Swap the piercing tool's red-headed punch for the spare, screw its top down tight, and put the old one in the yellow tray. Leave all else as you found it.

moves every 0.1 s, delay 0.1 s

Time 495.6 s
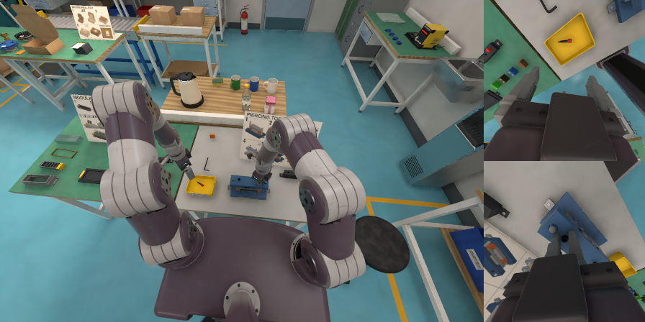C557 R523703342500600500437500422018e532582315 L434678344500600501565501424094e443559312

R500493499500488500500
R501493499500475500500
R501496498500460500500
R501499499500452500500
R501500499500449500500
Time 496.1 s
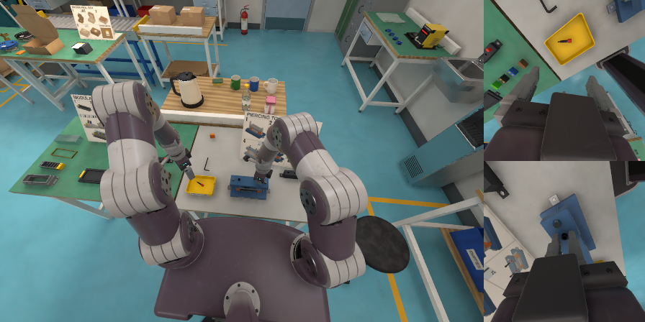C557 R523701342500600500471500404018e532580314 L434678344500600501565501424094e443559312

R501499499500448500500
R500499499500448500500
R500499499500448500500
R501499499500449500500
R501499499500449500500
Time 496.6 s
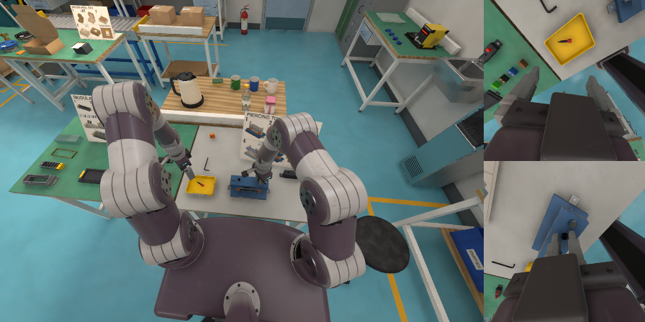C557 R522701342500600500565500424018e532580314 L434678344500600501565501424094e443559312

R501500499500448500500
R501500499500448500500
R501499499500449500500
R500499499500449500500
R500499499500448500500
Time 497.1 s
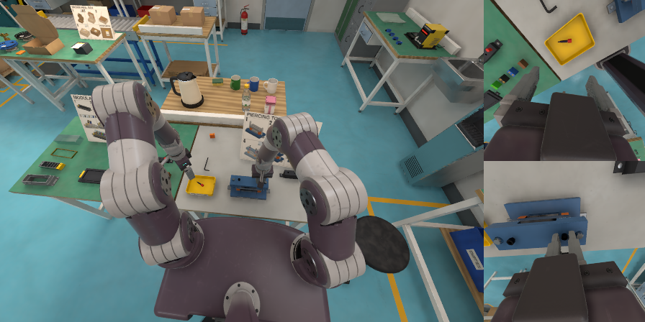C557 R523701342500600500599500512018e532580314 L434678344500600501565501424094e443559312

R501499499500448500500
R501499499500448500500
R501499499500448500500
R501499499500449500500
R501500499501449500500
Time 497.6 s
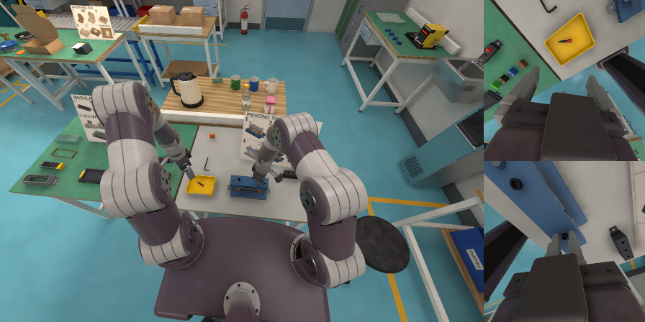C557 R523701342500600500543500590018e532580314 L434678344500600501565501424094e443559312

R501500499501448500500
R500499499500448500500
R500499499500449500500
R501499499500449500500
R501499499500448500500
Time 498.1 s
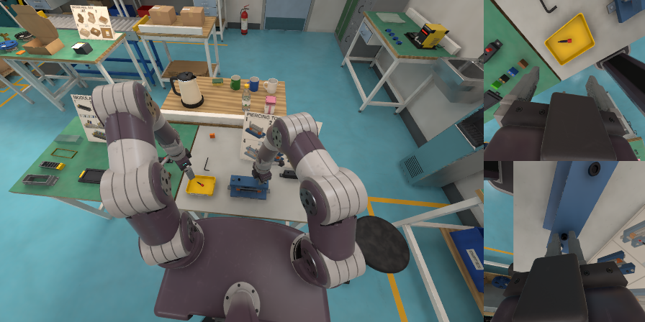C557 R522701342500600500448500585018e532580315 L434678344500600501565501424094e443559312

R501499499501448500500
R501499499501448500500
R501501499500456500500
R500505499500470500500
R500505499500483500500
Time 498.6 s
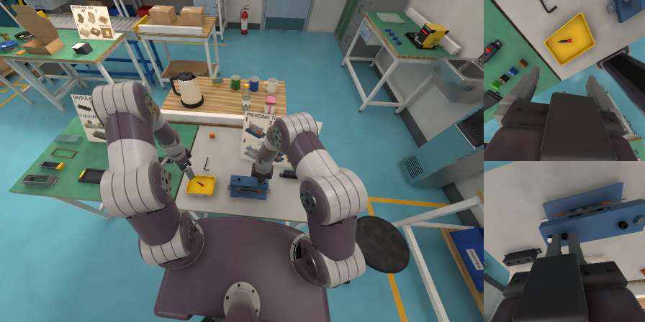C557 R523701342500600500400500507018e532580315 L434678344500600501565501424094e443559312

R501502499500493500500
hold
hold
R500499499500500501481
hold
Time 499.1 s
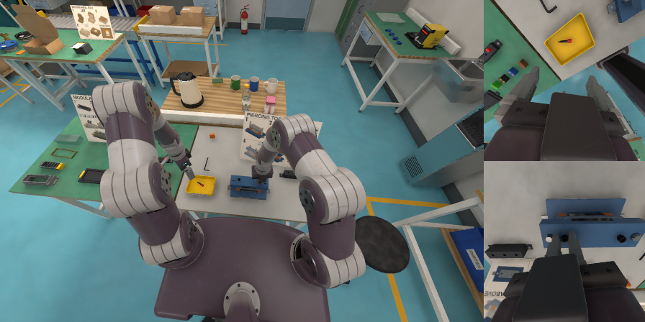C557 R523703342500600500400500491018e532581315 L434678344500600501565501424094e443559312

R501499499
hold
R501499499500504500500
R501499499500522500500
R501499499500541500500
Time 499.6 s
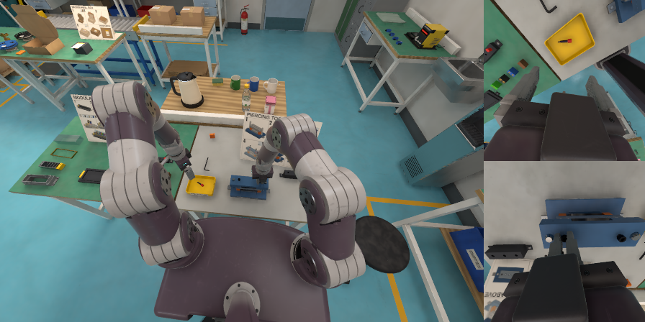C557 R523702342499600500400499493012e532581315 L434678344500600501565501424094e443559312

R501499499500549500500
R501499499500550500500
R500499499500551500500
R500499499500551500500
R500499499500550500500
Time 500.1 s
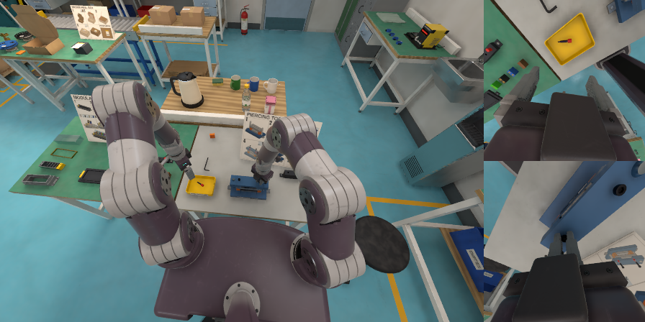C557 R523703342500600500432500574012e532581315 L434678344500600501565501424094e443559312

R500499499500551500500
R500499499500551500500
R500499499500551501500
R500499499500550501500
R500499499500550500500
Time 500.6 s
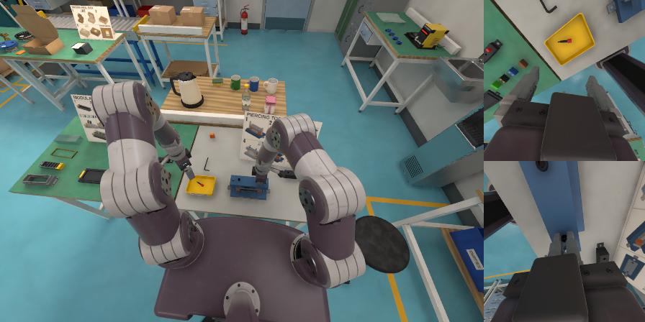C557 R522703342500600500524500597012e532581315 L434678344500600501565501424094e443559312

R500499499499551500500
R500499499500551501500
R500499499500551501500
R501499499500551501500
R501500499500550500500
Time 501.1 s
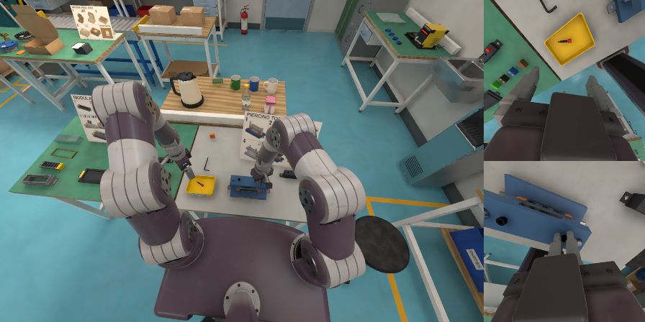C557 R522703342500600500594500535012e532581315 L434678344500600501565501424094e443559312

R501500499500550500500
R501500499500551501500
R501500499500549501500
R501499499500482499500
hold
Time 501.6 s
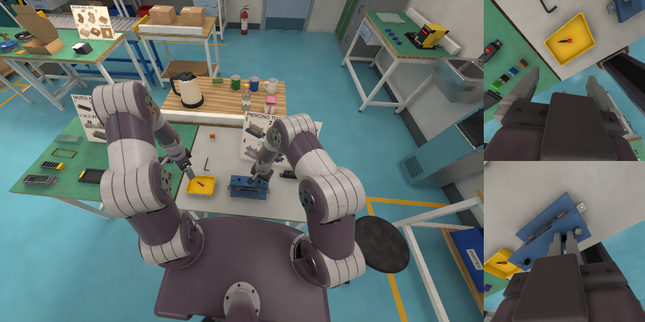C557 R523703342499600500582501443012e532581315 L434678344500600501565501424094e443559312

R501499498500487500500
hold
hold
R501499498500500500510
R501499498500500500507
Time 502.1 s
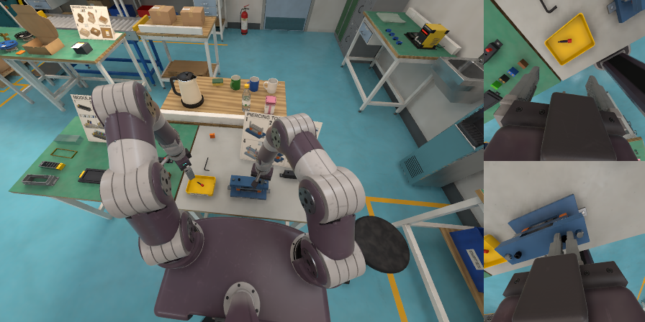C557 R523703342500600500597500474011e532581315 L434678344500600501565501424094e443559312

hold
hold
hold
hold
R500491499500499500500
R499483499500494500500
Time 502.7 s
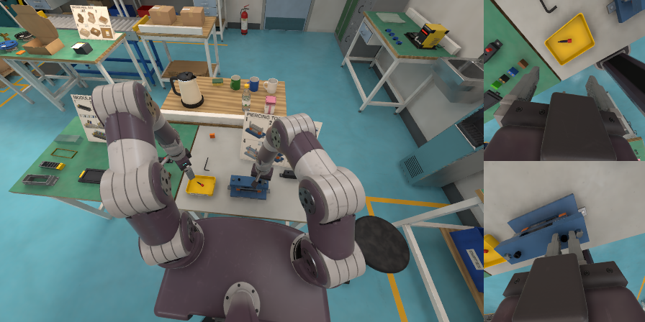C557 R523703342500600500597500474018e532581315 L434678344500600501565501424094e443559312

R494486500500476500500
R489494501500458500500
R488498500500450500500
R488499501500449500500
R487499501500449500500
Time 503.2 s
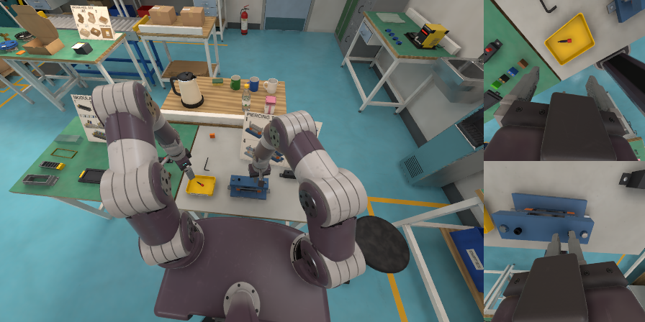C557 R519698342500600500596500529018e530578313 L434678344500600501565501424094e443559312

R487499500500449500500
R487499500500449500500
R488499500500449500500
R488500501500448500500
R487500501500448501500
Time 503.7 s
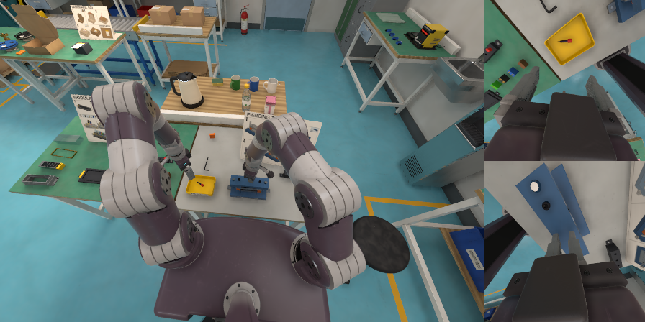C557 R511697343500600500529500596018e525579313 L434678344500600501565501424094e443559312

R487500500500449501500
R488500500500449500500
R488500500500449500500
R487499501500449501500
R487500500501449501500
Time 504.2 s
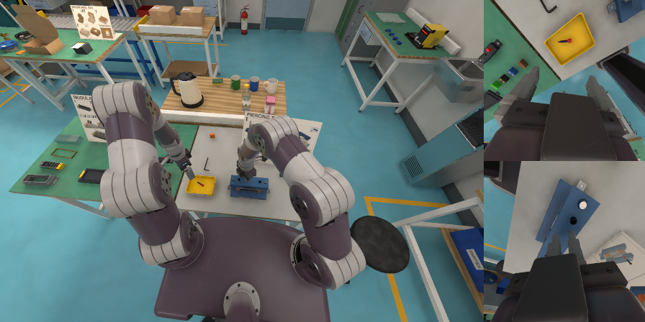C557 R504698343500600499436501576018e521581312 L434678344500600501565501424094e443559312

R488500500501449500500
R488500501500450500500
R489500501500455500500
R494499500500473501500
R499499499500491501500
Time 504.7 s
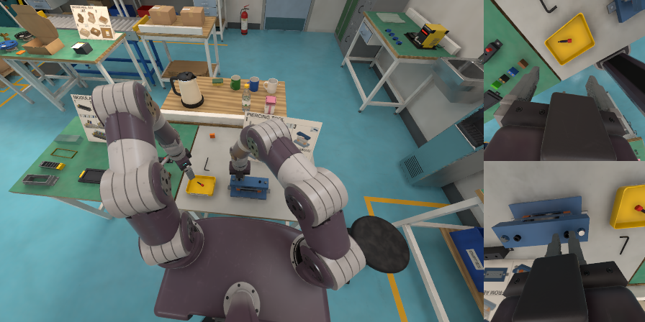C557 R496698344500600500400500492018e516583311 L434678344500600501565501424094e443559312

hold
hold
hold
hold
hold
R500505498
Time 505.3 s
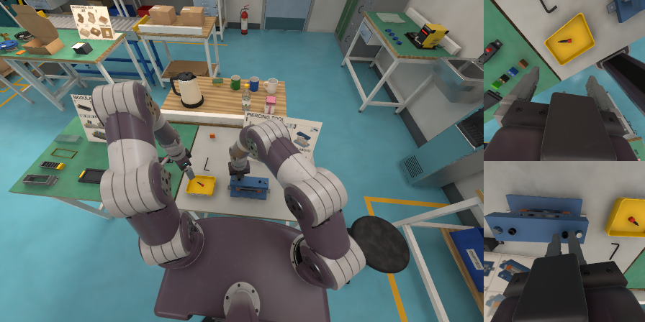C557 R496698344500600499401500484018e516583311 L434678344500600501565501424094e443559312

R500509497
R500507498
R501502499501500500500
R501499499
hold
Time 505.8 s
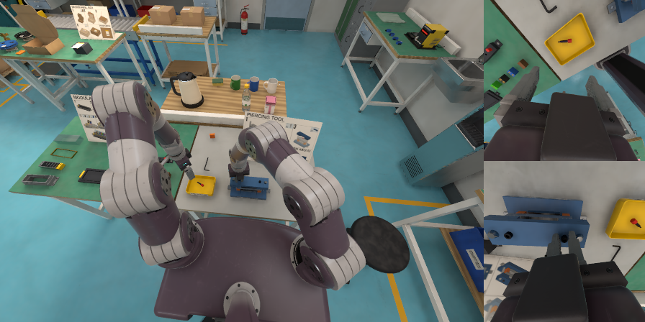C557 R496701344500600500401500484018e516585312 L434678344500600501565501424094e443559312

hold
R501499499500500500481
hold
hold
hold
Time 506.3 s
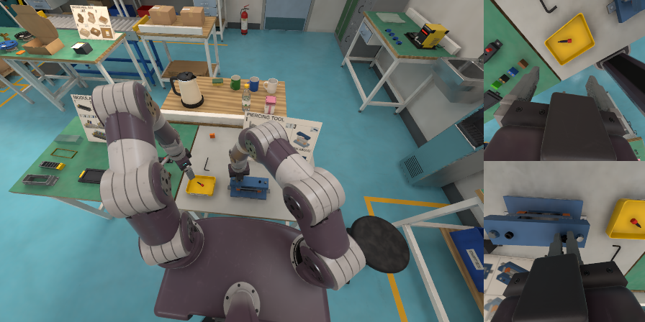C557 R496701344500600500401500484012e516585312 L434678344500600501565501424094e443559312

R500499499500512500500
R500499500500533500500
R500499500500547500500
R501499499500551500500
R501499499501551501500
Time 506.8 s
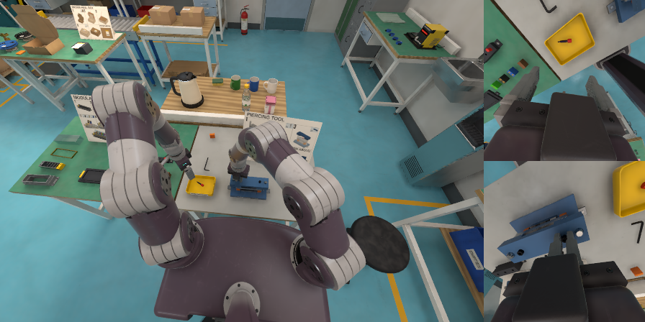C557 R496701344500600500407500537012e516585312 L434678344500600501565501424094e443559312

R501499499500551500500
R501499499500551500500
R501499499500551500500
R501499499500551500500
R501499499500551500500
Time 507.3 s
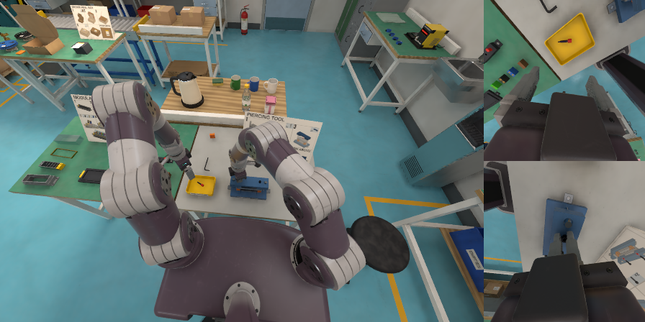C557 R496701344500600500479500598012e516585312 L434678344500600501565501424094e444559312

R501499498500551500500
R501499498500552501500
R501499498500552501500
R501499498500551500500
R501499498499551500500
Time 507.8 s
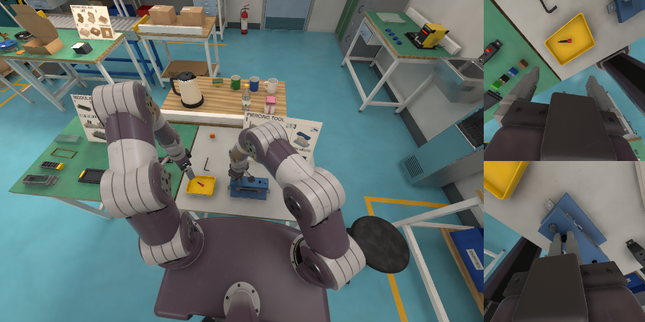C557 R495701344500600501571500571012e516585311 L434678344500600501565501424094e443559312

R501499498499551501500
R501499498500551500500
R501499498500551500500
R500499498500551501500
R500499498500552501500
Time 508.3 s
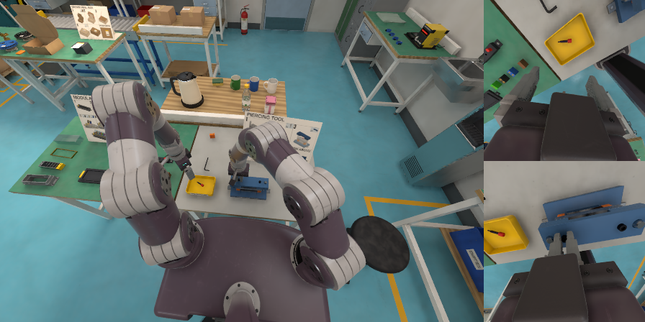C557 R496701344500600500598500480012e516585312 L434678344500600501565501424094e443559312

R500499498500552501500
R500499498500551501500
R500499498500551501500
R500499498500551501500
R500499498500551500500
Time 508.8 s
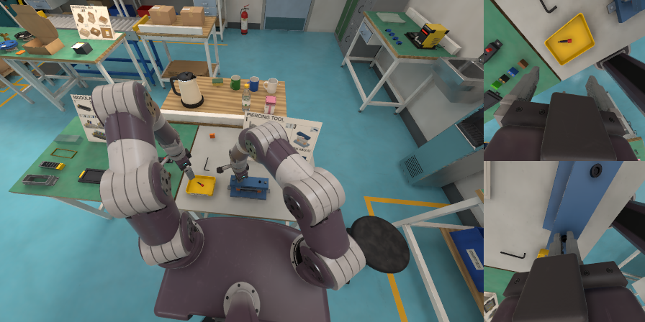C557 R496701344500600500537500407012e516585312 L434678344500600501565501424094e443559312

R500499498500551500500
R500499498500551501500
R500499498500551501500
R500499499500540500500
R500499499500519500500
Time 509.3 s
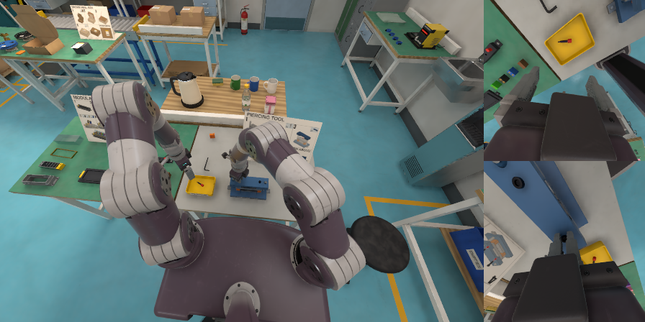C557 R496702344500600500445500417012e516585312 L434678344500600501565501424094e443559312

hold
hold
R500499499500500500510
R500499499500500500507
R500499499500498501500
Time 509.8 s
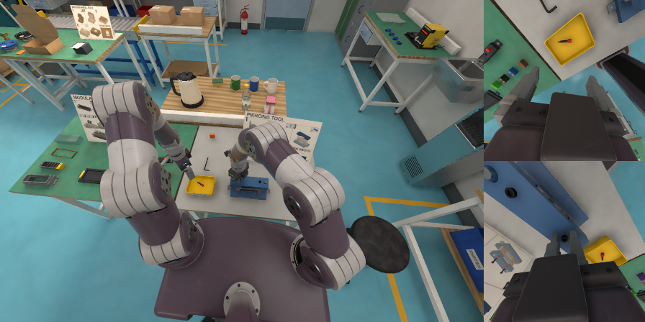C557 R496702344500600500437500423022e516586312 L434678344500600501565501424094e443559312

R501498499500491501500
R502496499500482500500
R501497499501467500500
R500498499501454500500
R501499499500449500500
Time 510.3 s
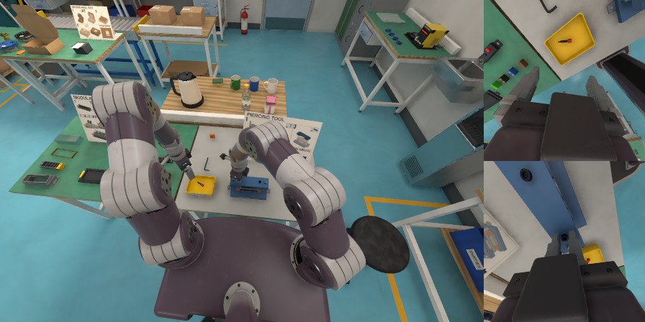C557 R496701344500600500472500404019e516585312 L434678344500600501565501424094e443559312

R501499499500448500500
R501499499500448500500
R501499499500448500500
R501500499500448500500
R501500499500447500500
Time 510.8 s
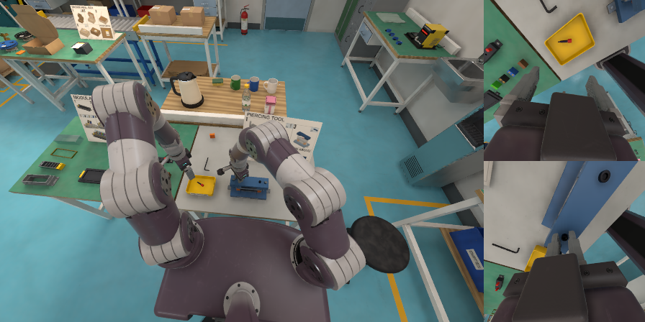C557 R496701344500600500565500424019e516585312 L434678344500600501565501424094e443559312

R501499499500447500500
R501499498500448500500
R501499498500448500500
R501499499500448500500
R501499499500448500500
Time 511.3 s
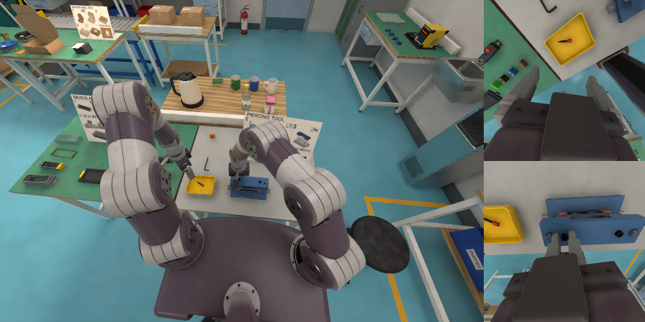C557 R496701344499600500599501515019e516585312 L434678344500600501565501424094e443559312

R501499499501447500500
R500499499501447500500
R500499499500448499500
R501499499500448499500
R501499499500448500500
